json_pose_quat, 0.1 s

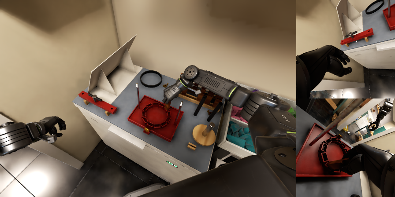R 513 -252 126, 22 9 -97, -29 96 3, 9, tips 13 26 104, 20 49 105, 6 48 105, -8 36 47, -18 35 43. L 452 260 193, 0 0 -100, -98 18 0, 14, tips 12 -26 104, 20 -53 105, 6 -53 106, -9 -33 56, -18 -33 50. Base. Head -17 52. Camera 126 -21 720, 58 -17 -79, -29 -96 0
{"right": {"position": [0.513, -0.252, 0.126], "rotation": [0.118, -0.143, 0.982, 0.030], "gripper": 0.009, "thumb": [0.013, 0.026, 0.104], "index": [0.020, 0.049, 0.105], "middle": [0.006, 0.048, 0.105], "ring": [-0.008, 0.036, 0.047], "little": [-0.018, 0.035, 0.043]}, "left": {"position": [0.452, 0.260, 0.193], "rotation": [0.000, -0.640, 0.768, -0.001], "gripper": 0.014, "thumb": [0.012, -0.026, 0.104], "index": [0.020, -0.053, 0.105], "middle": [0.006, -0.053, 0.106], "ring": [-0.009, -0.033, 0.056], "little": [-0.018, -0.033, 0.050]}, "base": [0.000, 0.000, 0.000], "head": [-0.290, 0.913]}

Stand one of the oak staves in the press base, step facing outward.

{"right": {"position": [0.514, -0.252, 0.126], "gripper": 0.010, "thumb": [0.013, 0.025, 0.104], "index": [0.020, 0.050, 0.105], "middle": [0.005, 0.049, 0.106], "ring": [-0.009, 0.035, 0.047]}, "left": {"gripper": 0.015, "thumb": [0.012, -0.025, 0.105], "middle": [0.006, -0.052, 0.106], "little": [-0.017, -0.033, 0.050]}, "head": [-0.288, 0.913]}
